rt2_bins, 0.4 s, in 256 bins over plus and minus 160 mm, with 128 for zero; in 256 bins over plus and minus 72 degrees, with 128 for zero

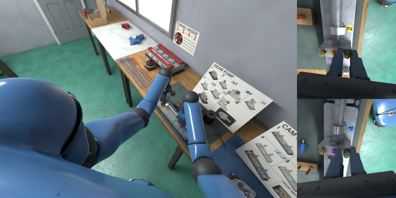R 551 71 121, 0 0 -100, -99 15 0, 19. L 649 258 121, 0 0 -100, -82 57 0, 19. Base. Camera 96 39 846, 54 32 -78, 51 -86 0

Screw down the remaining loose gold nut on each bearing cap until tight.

0 128 128 128 128 128 162 254 128 128 128 128 128 162 254 128 128 128
